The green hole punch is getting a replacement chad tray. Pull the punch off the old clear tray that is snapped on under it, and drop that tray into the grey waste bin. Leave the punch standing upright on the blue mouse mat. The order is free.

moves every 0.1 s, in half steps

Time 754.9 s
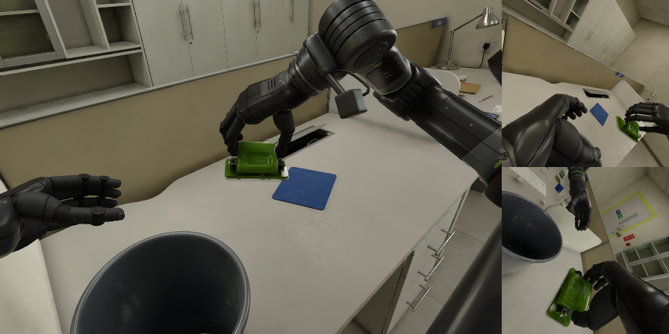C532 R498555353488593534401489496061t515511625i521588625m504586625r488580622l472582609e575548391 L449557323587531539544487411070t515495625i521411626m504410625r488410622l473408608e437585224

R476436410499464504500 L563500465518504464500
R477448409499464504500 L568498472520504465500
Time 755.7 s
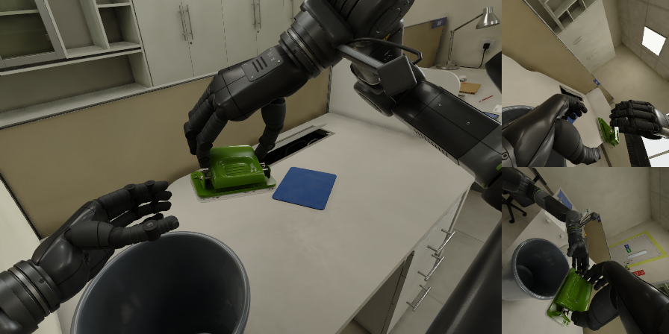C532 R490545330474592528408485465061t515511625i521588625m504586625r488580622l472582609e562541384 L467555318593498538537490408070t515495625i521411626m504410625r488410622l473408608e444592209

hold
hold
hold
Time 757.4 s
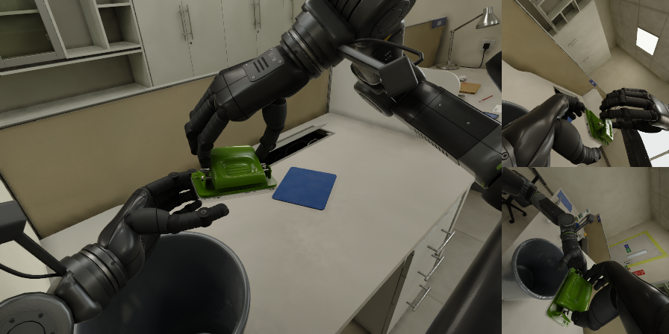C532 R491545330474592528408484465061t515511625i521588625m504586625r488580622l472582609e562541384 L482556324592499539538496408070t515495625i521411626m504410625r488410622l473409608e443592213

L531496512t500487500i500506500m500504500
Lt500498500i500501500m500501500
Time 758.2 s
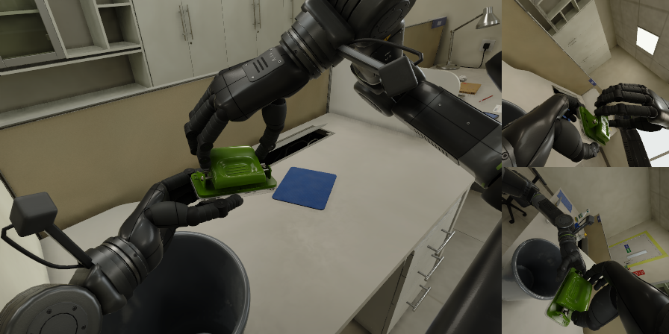C532 R491545330474592528408484465061t515511625i521588625m504586625r488580622l472582609e562541384 L486556325592499539539495408054t515487625i521417626m504419625r488419622l473418609e442591215

Lt500502500i500498500m500505500r500505500l500504500
Lt500494499i500502499m500500499
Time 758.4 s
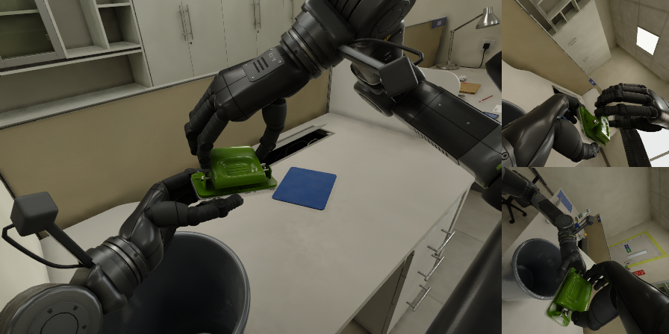C532 R491545330474592528408484465061t515511625i521587625m504586625r488580622l472582609e562541384 L486556325592499539539495408053t515487625i521417626m504422625r488421622l473419609e441591215

Lt501482497i500510499m500503499
Lt502471494i500517498m500505499
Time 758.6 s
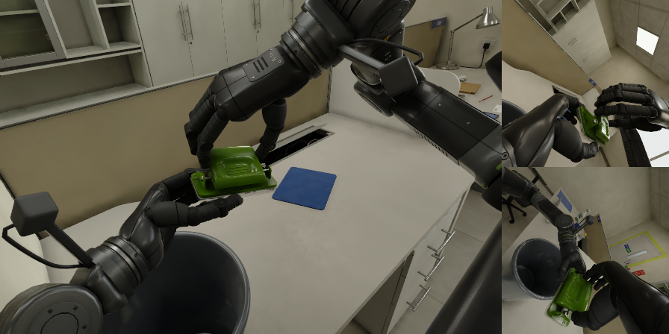C532 R491545330474592528408484465061t515511625i521587625m504586625r488580622l472582609e562541384 L486556325592499539539495408050t515485624i521417625m504423625r488423622l473422609e441591215

Lt502471493i499518498m500506499
R504494501 L503498500t503471493i499522497m500508499r500502500l500502500
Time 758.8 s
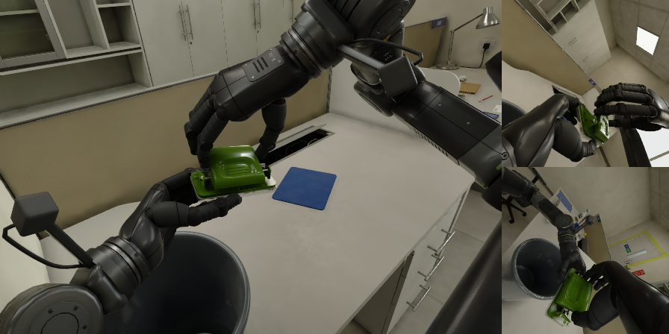C532 R491545330474592528408484465061t515511625i521587625m504586625r488580622l472582609e562541384 L486556325592499539539495408045t514481624i522416625m504427624r488423622l473422609e441591215

R504488501 Lt504474494i499524497r500504500l500504500
R506484499 Lt505478495i499521498m500503500r500504500
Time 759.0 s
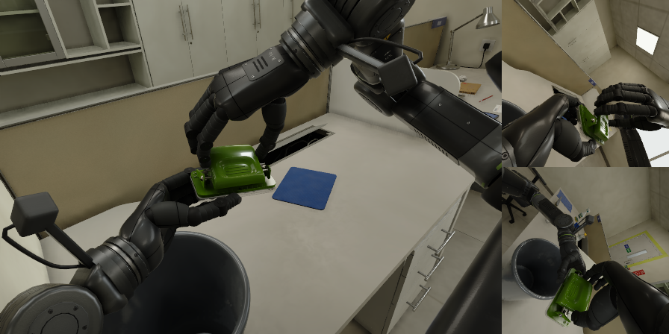C532 R491545330474592528408485465061t516511625i521588625m504586625r488580622l472582609e562541384 L486555325592498539539495408043t514481624i522415626m504431624r488425622l473424609e442591215

R506478499 Lt504482496i498518498m500499500
R508468499 Lt502487498i498516499m500497501
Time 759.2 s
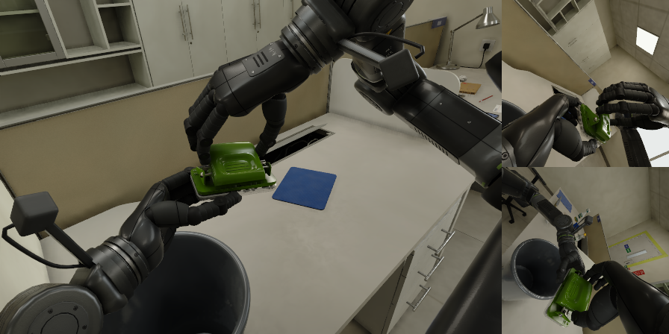C532 R491543330474592528408484465061t516511625i521588625m504586625r488580622l472582609e562540383 L486555325592499539539495408043t515481624i522415626m504431624r488427622l473426609e441591215

R510462500 Lt502491499i498514499m500496501
R510464500 Lt502493499i499513499
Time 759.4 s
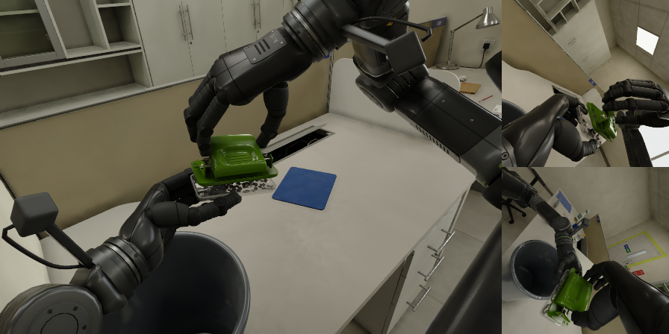C532 R491540330474592528408484465061t516511625i521588625m504586625r488580622l472582609e562538383 L486556325592499539539495408045t515482624i521415626m504429624r488428622l473426609e442591215

R508472499
R506484499 Lt501491499i500514499
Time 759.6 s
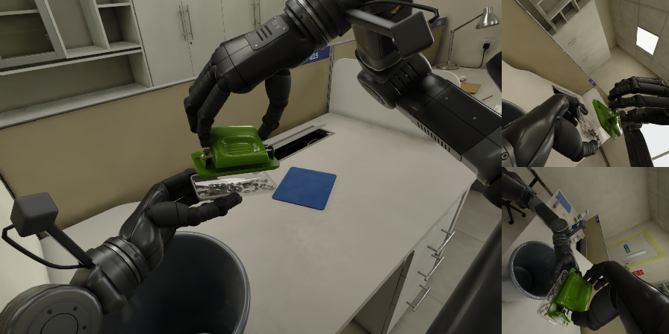C532 R492537330474592528408484465061t516511625i521588625m504586625r488580622l472582609e563536382 L486556325592499539539495408047t516483624i521416626m504428625r488428622l473426609e442591215

Lt501488498
Lt501487498
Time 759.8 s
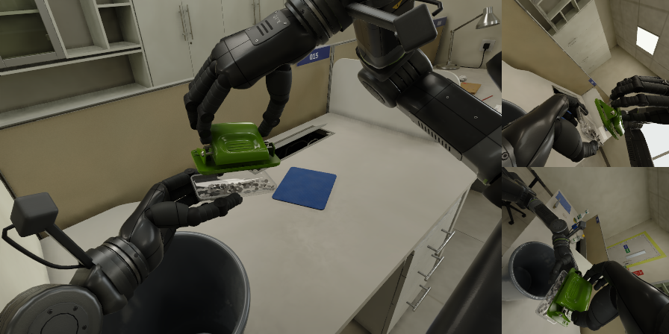C532 R492536330474592528408484465061t516511625i521588625m504586625r488580622l472582609e563536382 L486556325592499539539495408047t516484625i521417626m504428625r488428622l473426609e442591215

Lt501486498
hold
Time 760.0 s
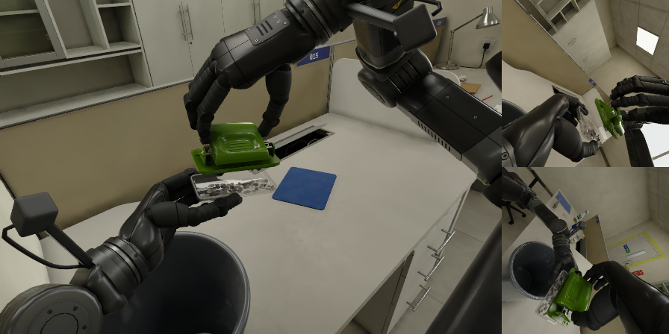C532 R492536330474592528408484465061t516511625i521588625m504586625r488580622l472582609e563536382 L486556325592499539539495408047t515484624i521417626m504428625r488428622l473426609e442591215

hold
hold
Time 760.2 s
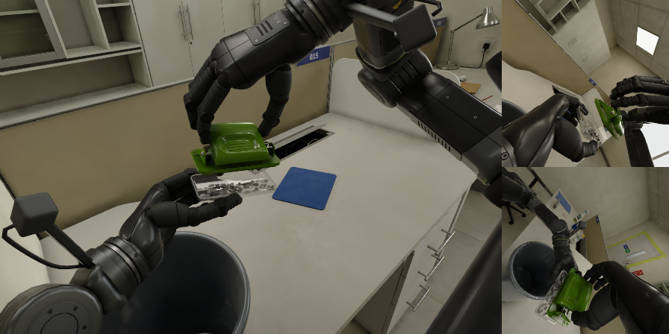C532 R492536330474592528408484465061t516511625i521588625m504586625r488580622l472582609e563536382 L486556325592499539539495408046t515484624i521417626m504428625r488428622l473426609e442591215

L504496501
L506496502
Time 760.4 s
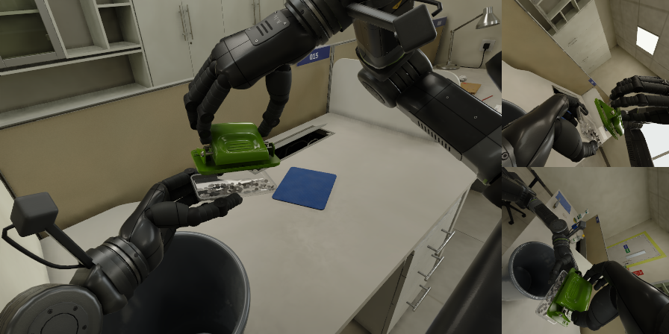C532 R492536330474592528408484465061t516511625i521588625m504586625r488580622l472582609e563536382 L486555325592499539539495408046t515484624i521417626m504428625r488428622l473426609e441591215

hold
hold
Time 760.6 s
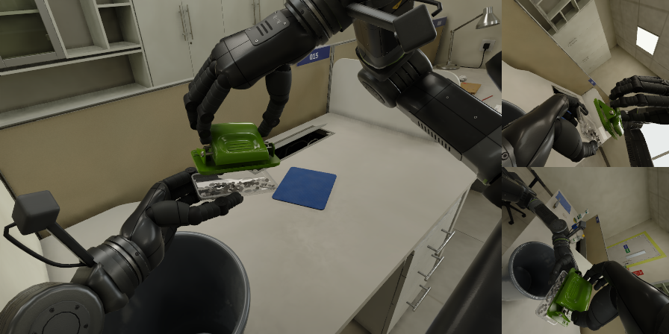C532 R492536330474592528408484465061t516511625i521588625m504586625r488580622l472582609e563536382 L486555325592499539539495408046t515484624i521417626m504428625r488428622l473426609e441591215

hold
hold
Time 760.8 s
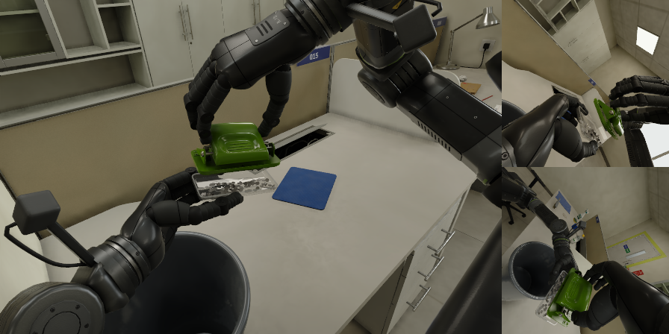C532 R492536330474592528408484465061t516511625i521588625m504586625r488580622l472582609e563536382 L486555325592499539539495408046t515484624i521417626m504428625r488428622l473426609e441591215

hold
hold
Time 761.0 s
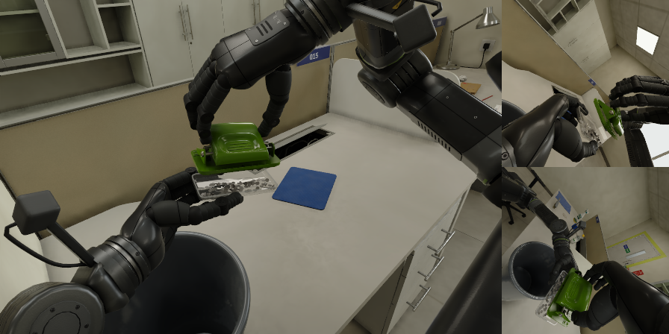C532 R492536330474592528408484465061t516511625i521588625m504586625r488580622l472582609e563536382 L486555325592499539539495408046t515484624i521417626m504428625r488428622l473426609e441591215

hold
hold
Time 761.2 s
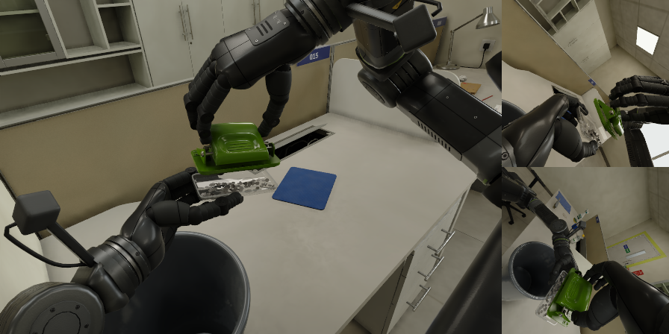C532 R492536330474592528408484465061t516511625i521588625m504586625r488580622l472582609e563536382 L486555325592499539539495408046t515484624i521417626m504428625r488428622l473426609e441591215

hold
Rt501531494m502491499
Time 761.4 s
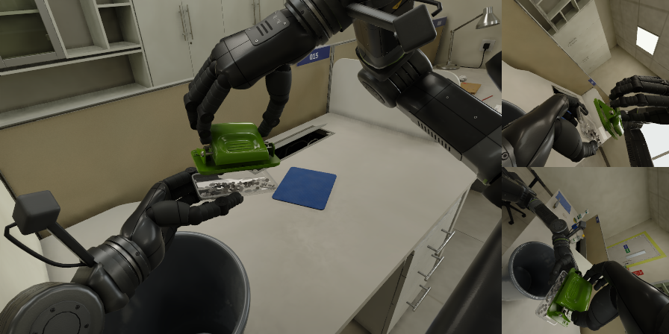C532 R492536330474592528408484465061t516511625i521588625m504586625r488580622l472582609e563536382 L486555325592499539539495408046t515484624i521417626m504428625r488428622l473426609e441591215

hold
hold
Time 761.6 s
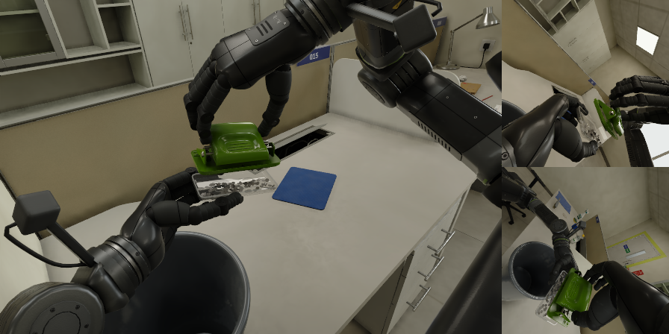C532 R492536330474592528408484465061t515511625i522587625m505586625r488580622l472582609e563536382 L486555325592499539539495408046t515484624i521417626m504428625r488428622l473426609e441591215

hold
hold
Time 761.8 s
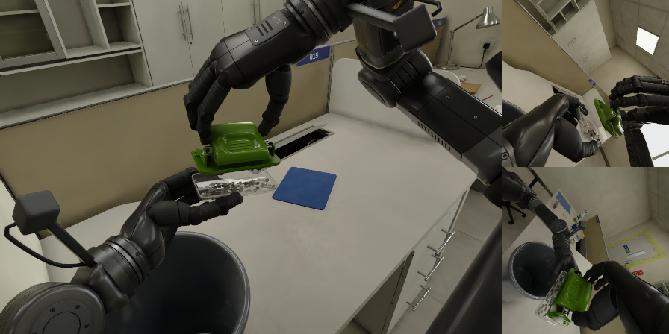C532 R492536330474592528408484465061t515511625i522587625m505586625r488580622l472582609e563536382 L486555325592499539539495408046t515484624i521417626m504428625r488428622l473426609e441591215

Lt503486498
hold
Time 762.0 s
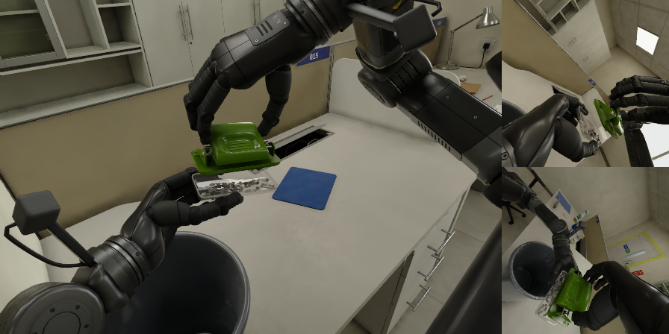C532 R492536330474592528408484465061t515511625i522587625m505586625r488580622l472582609e563536382 L486555325592499539539495408046t515484624i521417626m504428625r488428622l473426609e441591215

hold
hold
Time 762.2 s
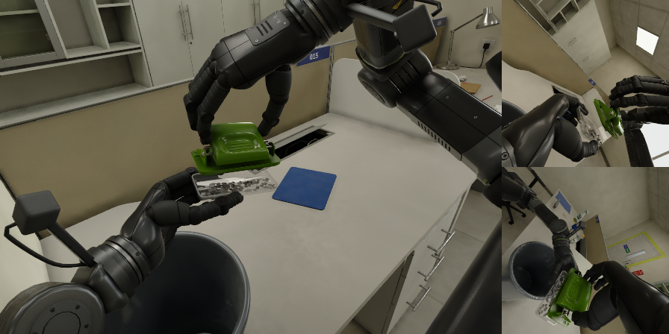C532 R492536330474592528408484465061t515511625i522587625m505586625r488580622l472582609e563536382 L486555325592499539539495408047t516484624i521417626m504428625r488428622l473426609e441591215

hold
hold
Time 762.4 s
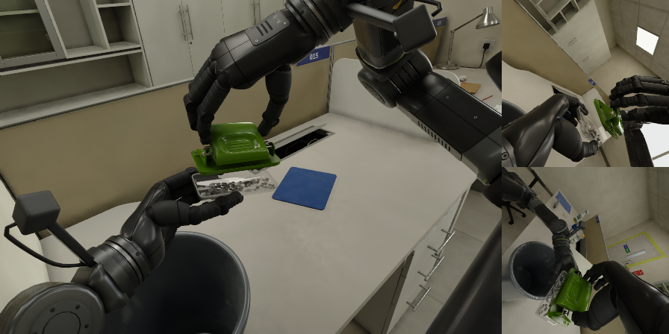C532 R492536330474592528408484465061t515511625i522587625m505586625r488580622l472582609e563536382 L486555325592499539539495408047t516484624i521417626m504428625r488428622l473426609e441591215

hold
Rt503531494m500490499
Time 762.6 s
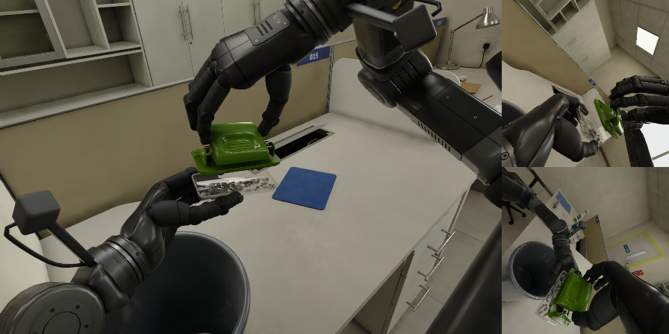C532 R492536330474592528408484465061t515511625i522587625m505586625r488580622l472582609e563536382 L486555325592499539539495408047t516484624i521417626m504428625r488428622l473426609e441591215

hold
hold
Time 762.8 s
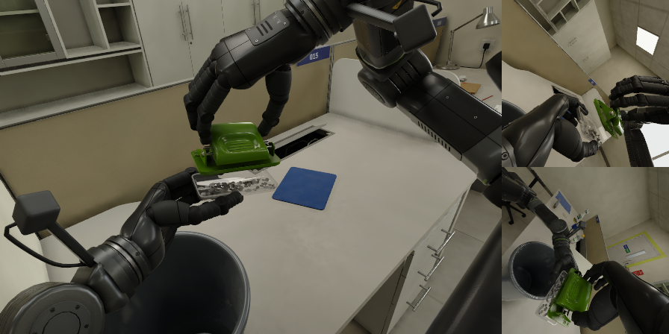C532 R492536330474592528408484465061t515511625i522587625m505586626r488580622l472582609e563536382 L486555325592499539539495408047t516484624i521417626m504428625r488428622l473426609e441591215

hold
hold
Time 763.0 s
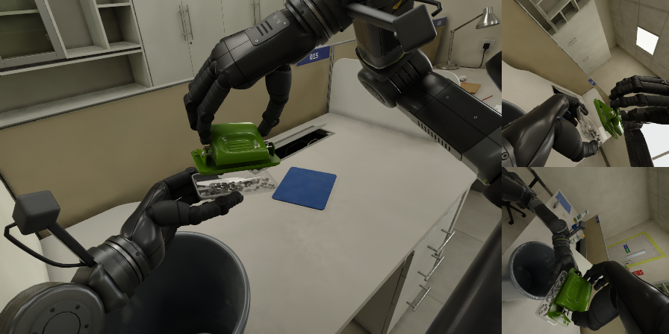C532 R492536330474592528408484465061t515511625i522587625m505586626r488580622l472582609e563536382 L486555325592499539539495408047t516484624i521417626m504428625r488428622l473426609e441591215

hold
hold
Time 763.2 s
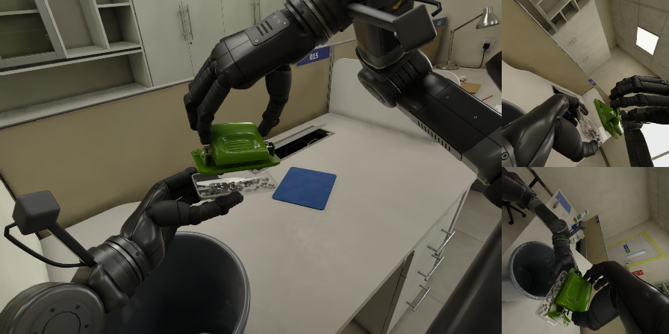C532 R492536330474592528408484465061t515511625i522587625m505586626r488580622l472582609e563536382 L486555325592499539539495408047t516484624i521417626m504428625r488428622l473426609e441591215

hold
Rt504531494i498477498
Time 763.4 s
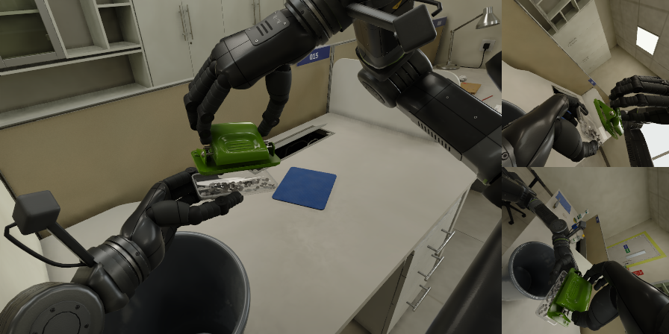C532 R492536330474592528408484465061t515511625i522587625m505586626r488580622l472582609e563536382 L486555325592499539539495408047t516484624i521417626m504428625r488428622l473426609e441591215

R506498502 L503498500
R509498512500502500500 L496498499
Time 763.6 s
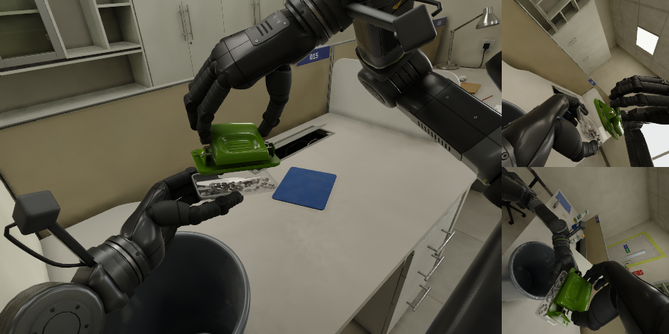C532 R492536330474592528408484465061t516511625i521587625m504586626r488580622l472582609e563536382 L486555325592499539539495408047t516484624i521417626m504428625r488428622l473426609e441591215

R516500525500506500500 L487498497
R527504549500514497500 L469498494500494500500
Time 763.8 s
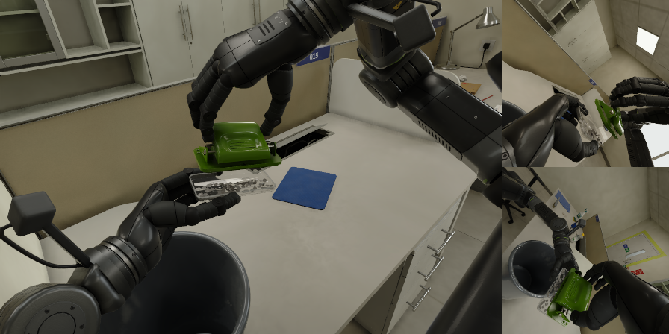C532 R493537332474592528407485466061t517511625i521587625m504586626r488580622l472582609e564537383 L485555325592499539539495408047t516484624i521417626m504428625r488428622l473426609e442591215

R540508572500522497500 L455496490499486502500
R547516590498528496500 L441496482498476503500
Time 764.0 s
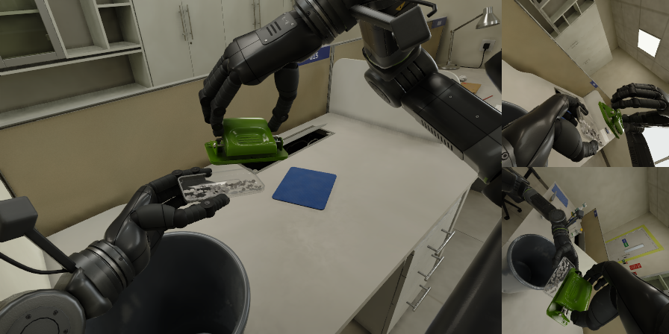C532 R496538338477593530405486472061t517511625i521587625m504586626r488580622l472582609e568538385 L480555324591499542542495409047t516484624i521417626m504428625r488428622l473426609e442590212

R549522597498530496500 L435494472498470506500
R542522589498526496500 L445496467497472508500
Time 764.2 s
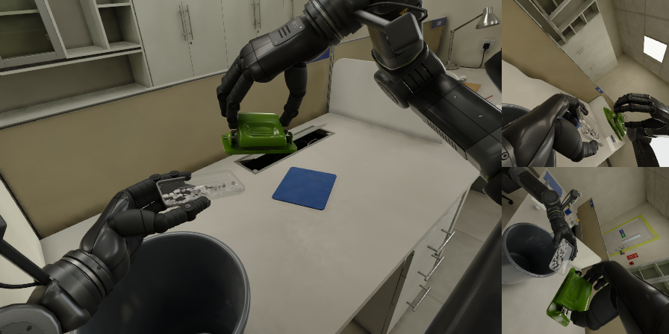C532 R501540348481593531403487482061t517511625i521587625m504586626r488580622l472582609e575540389 L473555322586500551551495414047t516484624i521417626m504428625r488428622l473426609e445585205

R535520573500522497500 L459496468497476508500e530460439
R528518562500518497500t501531494 L469498471495480506500e527498463
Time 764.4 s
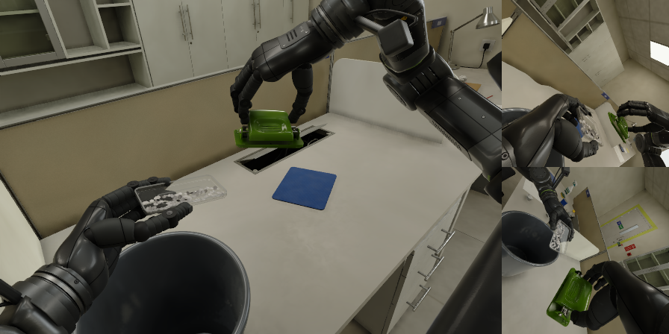C532 R504542355485594532401487489061t517511625i521587625m504586626r488580622l472582609e580542391 L469555319581504558558496419047t516484624i521417626m504428625r488428622l473426609e447580198

R530524569500520497500 L469502465494476508500e532542472
R535532585498524496500e551538519 L467508454493470509500t501486498e542570472
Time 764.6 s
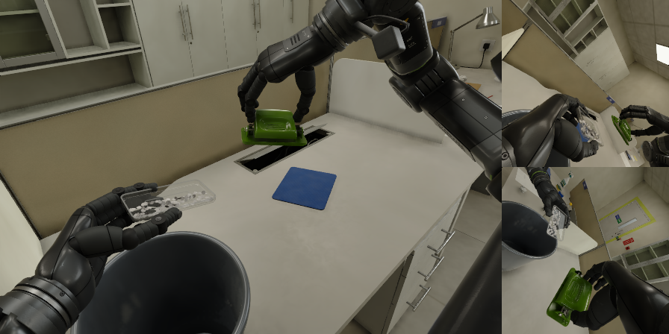C532 R507544361488594532401488496061t516511625i521587625m504586626r488580622l472582609e584544393 L465555317577506564564495423047t516484624i521417626m504428625r488428622l473426609e450583196

R539542599498528496500 L470516451486470515500
R542548606498528496500 L476524459478478521500
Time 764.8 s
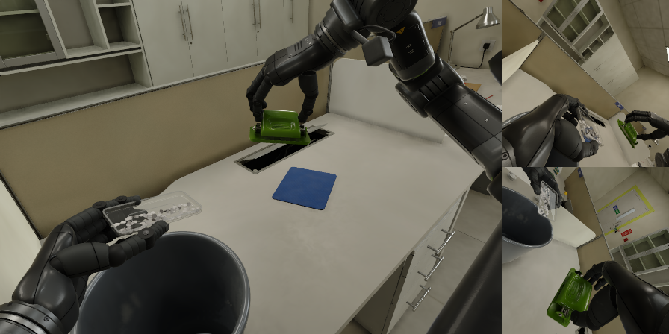C532 R511548371492594532401490505061t516511625i521587625m504586626r488580622l472582609e589549395 L462557312569512571572495431047t516484624i521417626m504428625r488428622l473426609e455590193

R542550606500528497500 L485532471472490526500
R540552605498528496500 L492546478471498528500
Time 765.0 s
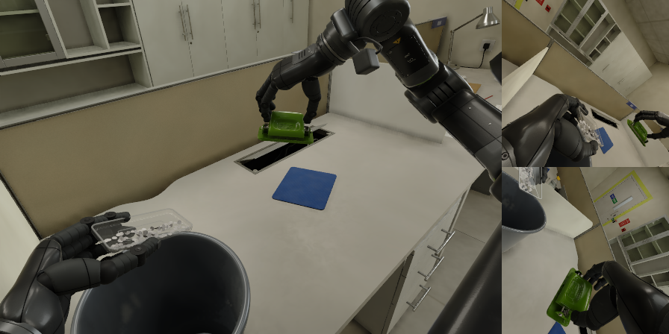C532 R515554381496594533401491514061t516511625i521587625m504586626r488580622l472582609e596553396 L460561309565524573575495434046t515484624i521417626m504428625r488428622l473426609e456591192

R535554601498528496500 L497552485473500525500
R534558600498528496500 L500554490477502520500
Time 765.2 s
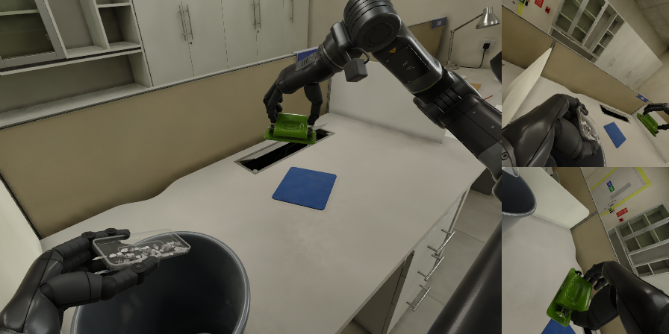C532 R518559391500595532403492523061t516511625i521587625m504586626r488580622l472582609e602557397 L459566307562535570576496435046t515484624i521417626m504428625r488428622l473426609e457592191

R534560600500528497500 L501546496482500516500
R534562600500528497500 L501534498487500510500
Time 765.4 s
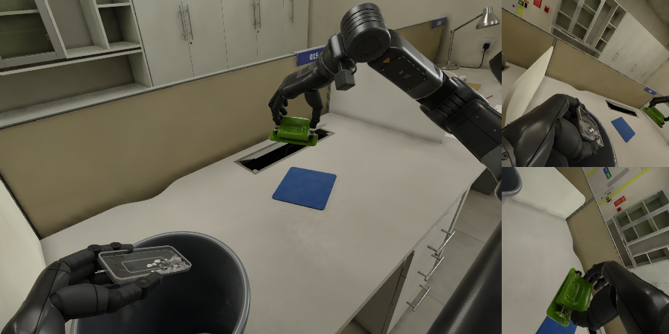C532 R521565400504595531406494532061t516511625i521587625m504586626r488580622l472582609e607560397 L459572306560543567576496435046t515484624i521417626m504428625r488428622l473426609e457592191

R532566599498526496500t500531494m501491499 L503518500494500505500
R531568597498526496500 L503508500
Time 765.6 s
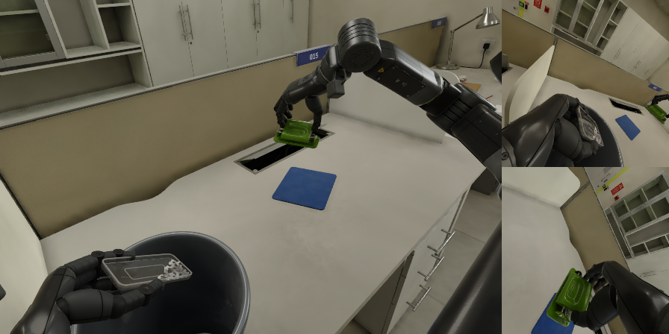C532 R525571410508595530409495541061t516511625i521587625m504586626r488580622l472582609e611564397 L459574306559546566576496435046t515484624i521417626m504428625r488428622l473426609e457591191

R529570593500526497500
R528572591500528497500
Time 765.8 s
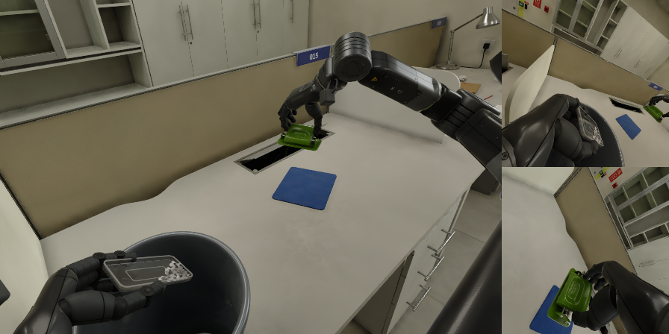C532 R528578419512595528413497548061t514511625i521587625m504586626r488580622l472582609e614567396 L459575306559547566576496435046t515484624i521417626m504428625r488428622l473426609e457592190

R527574589500528497500
R527578589498528496500
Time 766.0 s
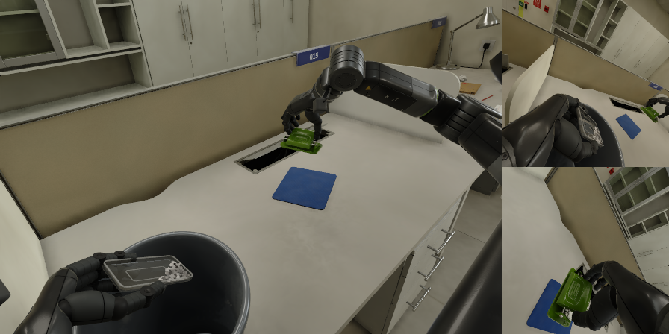C532 R530586428516595527418498557061t514511625i521587626m504586626r488580622l472582609e615569396 L459575306559547566576496435046t515484624i521417626m504428625r488428622l473426609e457592190

R526580587498528496500
R524584582498530496500
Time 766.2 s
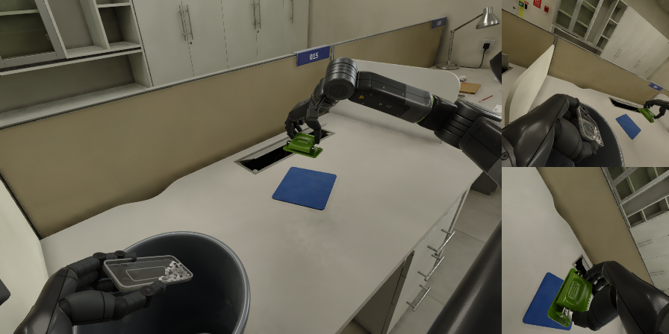C532 R533594436520595524423500564061t514511625i521587626m504586626r488580622l472582609e616572396 L459575306559547566576496435046t515484624i521417626m504428625r488428622l473426609e457592190

R521586580500524497500 L500498500
R519590576501516498500t503531494
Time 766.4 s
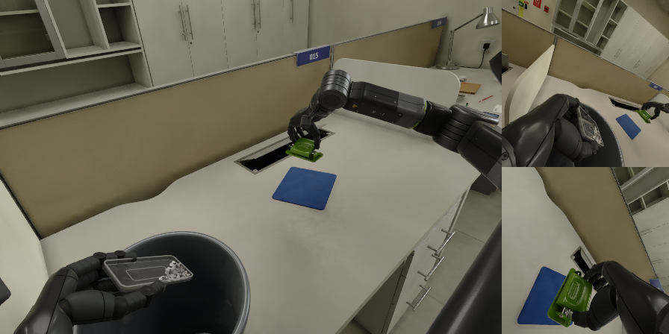C532 R535602444523595521429501571061t514511625i521587626m504586626r488580622l472582609e615574396 L459575306559547566576496435046t515484624i521417626m504428625r488428622l473426609e457592191

R520592572
R520598569
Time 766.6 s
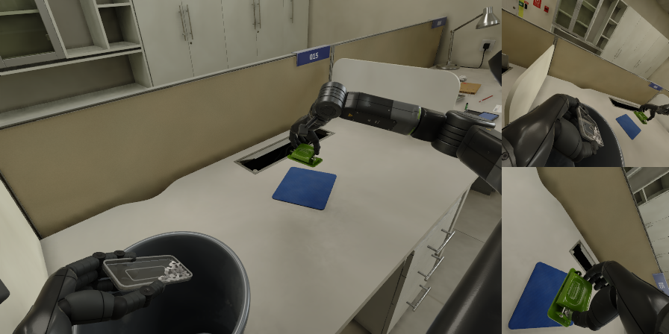C532 R537611451524595521432502573061t514511625i521587626m504586626r488580622l472582609e615577395 L458575306559547566576496435046t515484624i521417626m504428625r488428622l473426609e457592191

R518600562
R514606554
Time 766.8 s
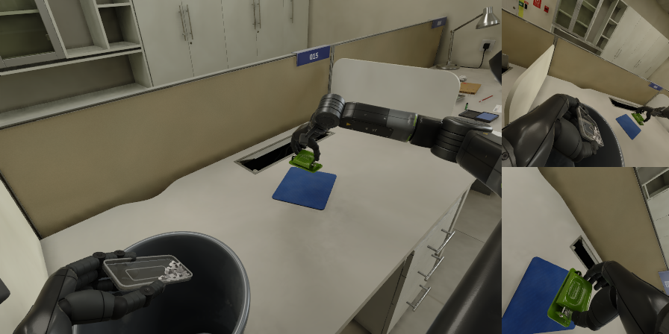C532 R539621458524595521432501573061t515511625i521587626m504586626r488580622l472582609e614581395 L459574306559547566576496435046t515484624i521417626m504428625r488428622l473426609e457592191

R510602543
R508598532
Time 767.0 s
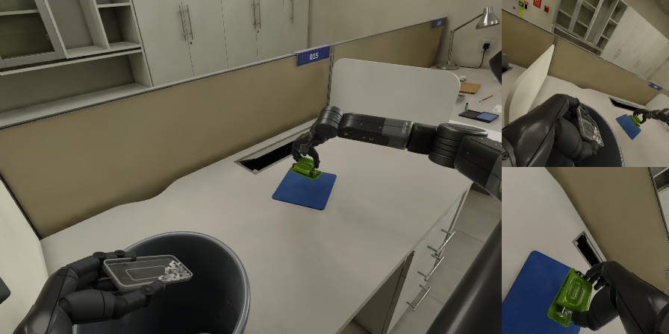C532 R540631462524595521432502573061t515511625i521587626m504586626r488580622l472582609e613584394 L459574306559547566576496435046t515484624i521417626m504428625r488428622l473426609e457592191

R506582522
R501564511
